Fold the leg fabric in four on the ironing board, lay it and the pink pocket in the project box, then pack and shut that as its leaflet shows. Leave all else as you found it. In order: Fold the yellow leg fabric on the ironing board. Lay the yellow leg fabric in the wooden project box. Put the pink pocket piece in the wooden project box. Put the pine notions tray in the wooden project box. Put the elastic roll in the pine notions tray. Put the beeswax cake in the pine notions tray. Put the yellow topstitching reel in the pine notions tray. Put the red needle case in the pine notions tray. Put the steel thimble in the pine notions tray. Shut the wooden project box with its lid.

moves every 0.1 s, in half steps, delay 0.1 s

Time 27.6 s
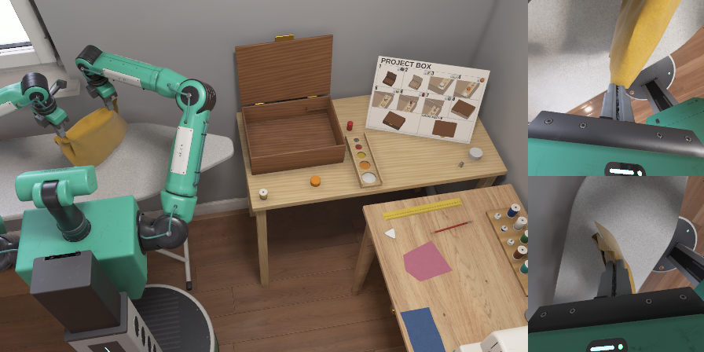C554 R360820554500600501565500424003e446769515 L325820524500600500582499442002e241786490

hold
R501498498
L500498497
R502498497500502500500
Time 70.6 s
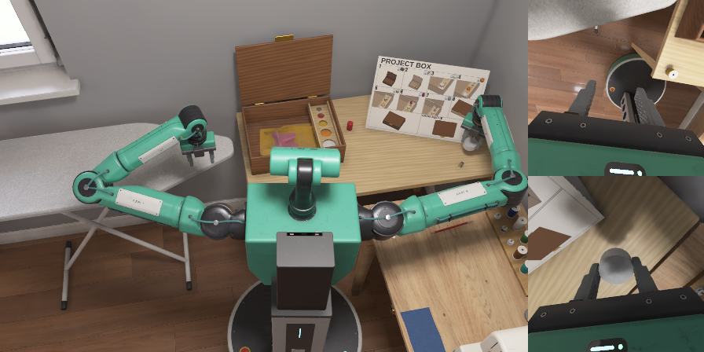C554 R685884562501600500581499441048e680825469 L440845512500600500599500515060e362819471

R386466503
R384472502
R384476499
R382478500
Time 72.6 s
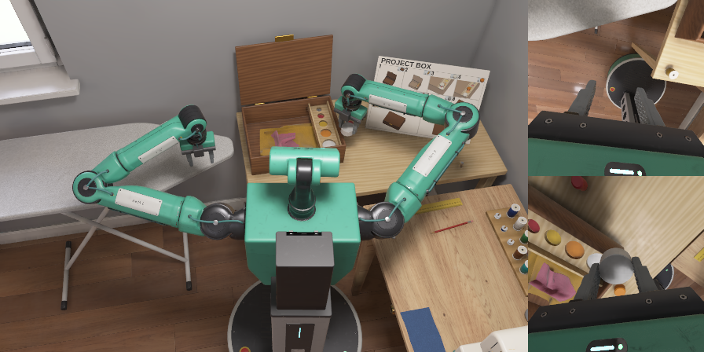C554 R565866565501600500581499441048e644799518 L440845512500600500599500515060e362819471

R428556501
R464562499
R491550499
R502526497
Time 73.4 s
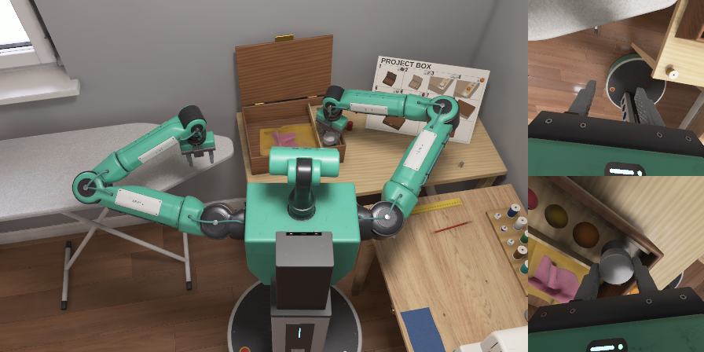C554 R555878565500600500581499441048e637804525 L440845512500600500599500515060e362819471

R504528501
R504534501
R503528500
R501522498
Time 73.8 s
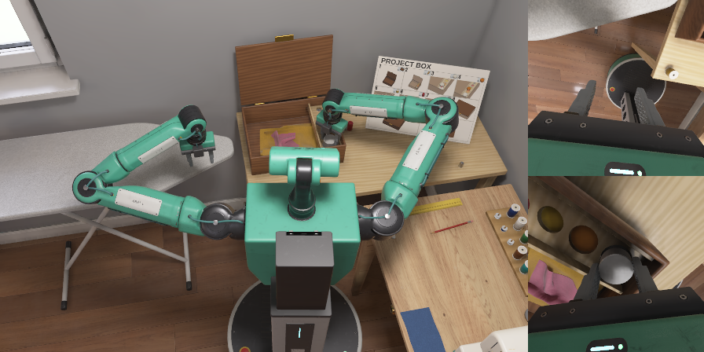C554 R555885565500600499581499441048e637807526 L440845512500600500599500515060e362819471

R501516498502500501510
R501510498500500500509
hold
R501500498
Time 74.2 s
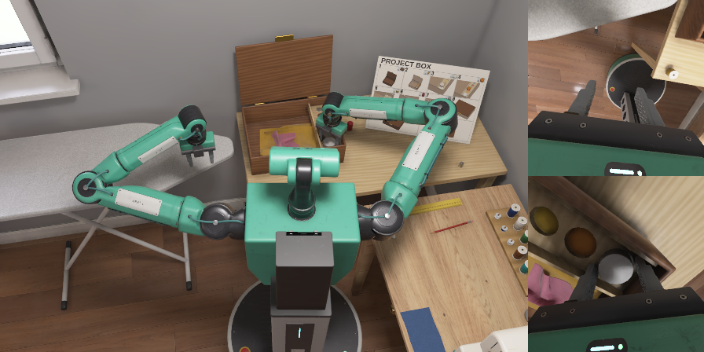C554 R555887565500600499581499441057e636808527 L440845512500600500599500515060e362819471

hold
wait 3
R501478498
R501456496e501476491
R500438493e501466488
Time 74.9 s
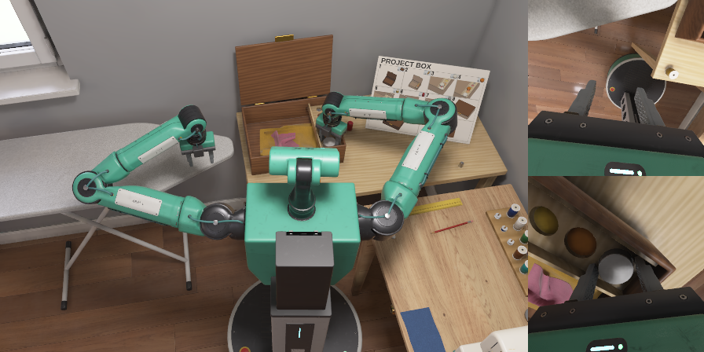C554 R555885566500600499581499441057e637806526 L440845513500600500599500515060e362819471

R495432482
R485440455
R476458427502500501503
R470476408e500476490
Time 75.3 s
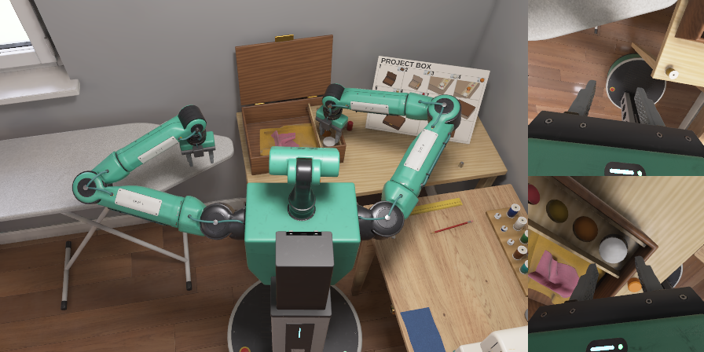C554 R553872559500600500581500441058e637800523 L440845512500600500599500515060e362819471

R469492402499500502504e492478494
R465514407499500502500
R464534416
R465548429
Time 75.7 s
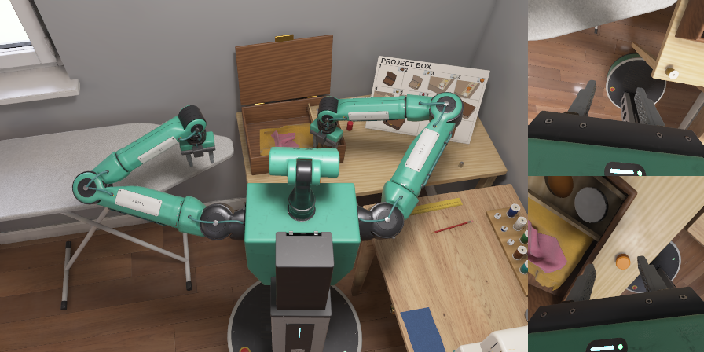C554 R546873540500600500581501441064e634797524 L440845512500600500599500515060e362819471

R468556441
R476548458
R484534471500500500503e475508519
R493516485
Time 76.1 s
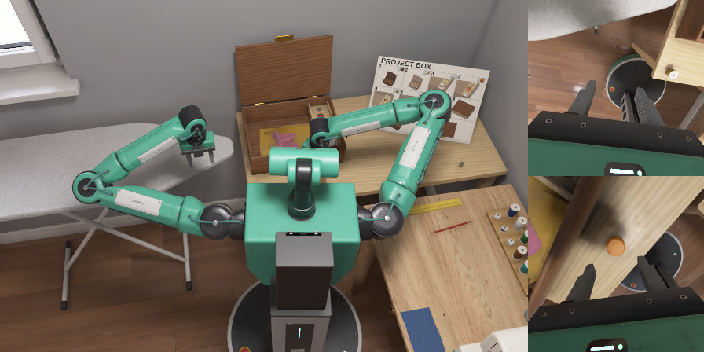C554 R539883530500600500580500441064e627799529 L439845513500600500599500515060e362819471

hold
hold
hold
hold
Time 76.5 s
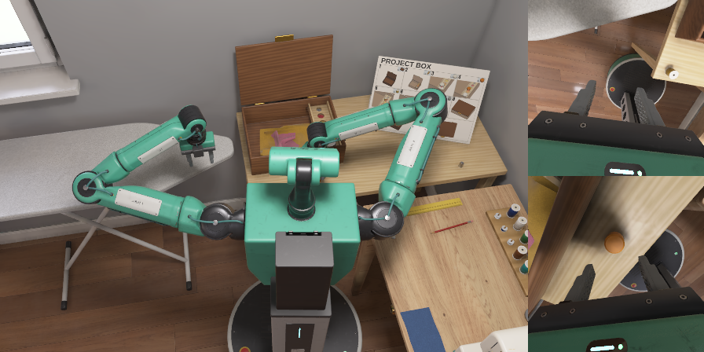C554 R539884528500600500580500441067e627799529 L440845512500600500599500515060e362819471

hold
R503514502
R507532507
R510546510
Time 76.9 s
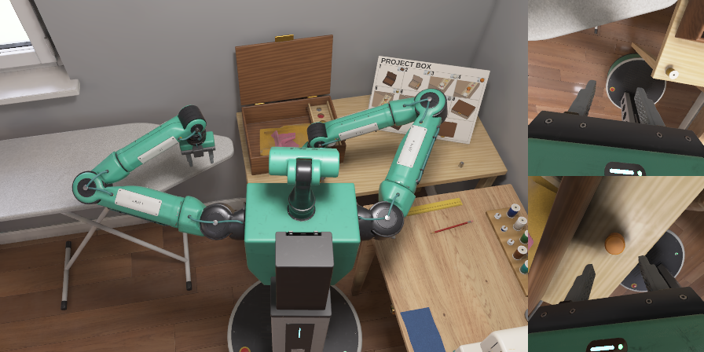C554 R539888529500600500580500441067e627801530 L440845512500600500599500515060e362819471

R510550510500498500500
R508548506
R505542503e493522510
R503534500e494516508
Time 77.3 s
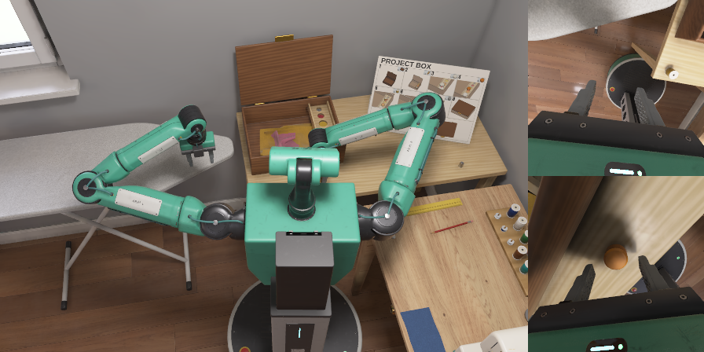C554 R541898531500600500581500441067e627807532 L440845512500600500599500515060e362819471

R501526498502500501466e495514507
R501516498
R501506498
R501502498
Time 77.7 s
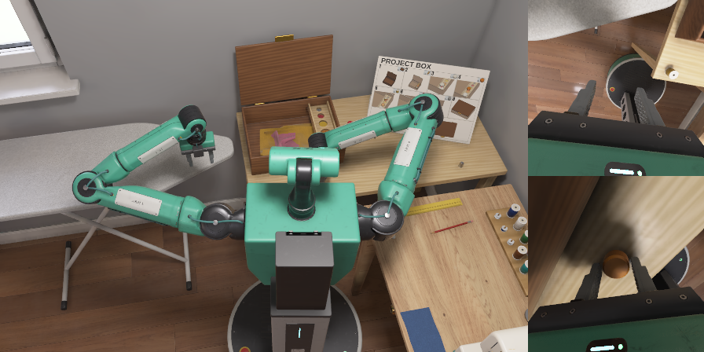C554 R540902531500600500581501441039e626809533 L440845512500600500599500515060e362819471

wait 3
R501500498500500500490
hold
hold
R501476498
R503450500
R509422509
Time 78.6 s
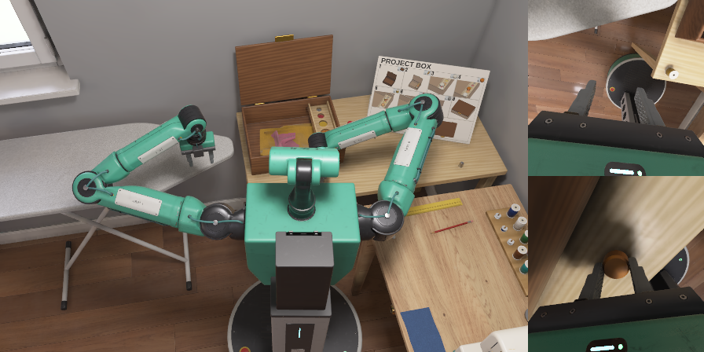C554 R540899531500600500581500441038e627807532 L440845513500600500599500515060e362819471

R515408520
R522398535500498500500e533454464
R525400547498496499500e531460466
R528414564498494499500e524472473
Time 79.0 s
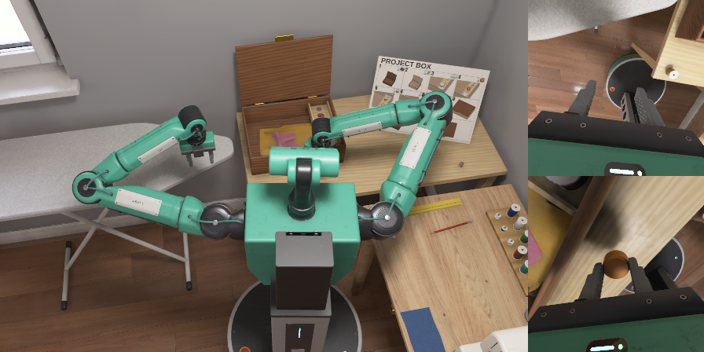C554 R544880537500600500582501442038e633798525 L440845512500600500599500515060e362819471

R527432580e513486485
R525458596500496500500e503502500
R523480607501496498500e492512511
R521498613501496498500e481518521
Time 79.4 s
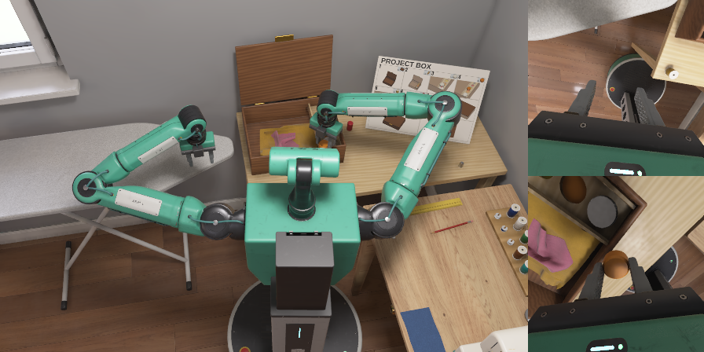C554 R549868555500600499584500445038e635797524 L440845512500600500599500515060e362819471

R518508610503496500500e476522524
R516526595503496500500e476530527
R514544574e476534527
R507552542e483530520
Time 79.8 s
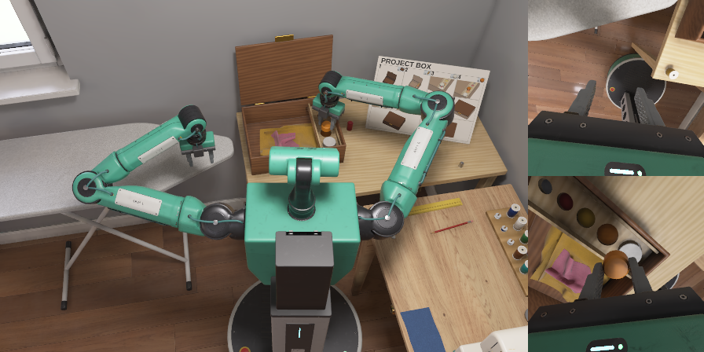C554 R552871576500600499585500447038e630803529 L440845512500600500599500515060e362819471

R502548514
R501528498
R501510496500498500500
R501500498
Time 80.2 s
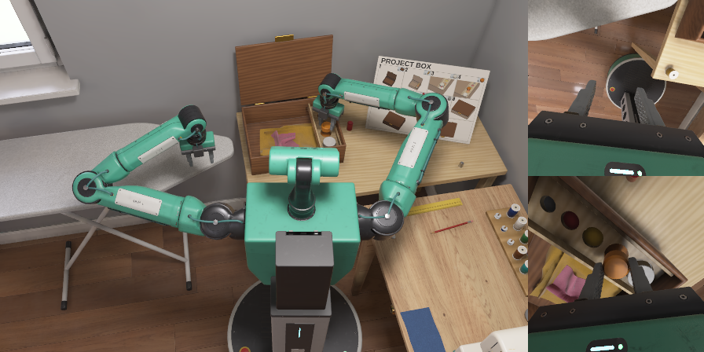C554 R553879580500600500585500447038e630806530 L440845512500600500599500515060e362819471

hold
R501502498
R502514497
R502526497
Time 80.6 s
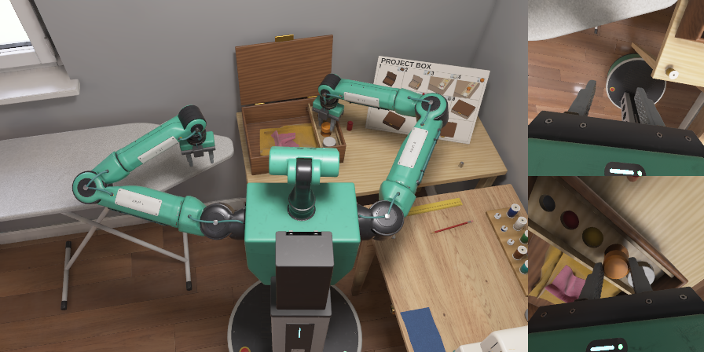C554 R553879580500600500585500448038e629806530 L440845512500600500599500515060e362819471

R502530497
R501524498
R501518498
R501514498500500500510
